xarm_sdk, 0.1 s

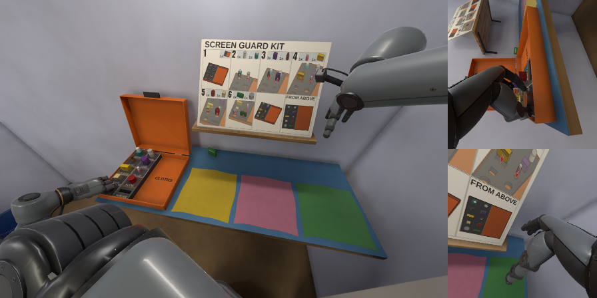R 629 5 377, 0 0 -100, 100 0 0, 96, tips 17 -13 122, 29 106 123, 6 107 125, -18 107 121. L 138 701 54, 52 51 -69, -80 57 -18, 24, tips 16 -18 124, 26 -74 125, 6 -43 72, -13 -40 64. Base. Head 35 42. Camera 119 48 628, 61 43 -67, 57 -82 0
right.set_servo_cartesian([628.7, 4.5, 377.1, 180.0, 0.0, 90.0])
right.set_gripper_position(850)
right.move_thumb(16.9, -12.7, 121.9)
right.move_index(29.1, 106.0, 123.5)
right.move_middle(5.6, 107.0, 124.6)
right.move_ring(-18.0, 106.8, 121.1)
left.set_servo_cartesian([138.4, 701.1, 53.6, -165.1, 44.4, -114.8])
left.set_gripper_position(208)
left.move_thumb(16.3, -18.5, 123.7)
left.move_index(25.9, -73.7, 125.4)
left.move_middle(5.6, -43.3, 72.2)
left.move_ring(-13.1, -39.8, 63.7)
base.move(0.0, 0.0, 0.0)
head.move(35.0, 42.0)

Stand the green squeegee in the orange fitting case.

right.set_servo_cartesian([628.9, 4.3, 377.0, 180.0, 0.0, 90.0])
left.move_thumb(16.2, -18.7, 123.7)
left.move_index(25.7, -73.8, 125.4)
left.move_middle(5.6, -44.1, 74.2)
left.move_ring(-13.2, -40.1, 66.2)
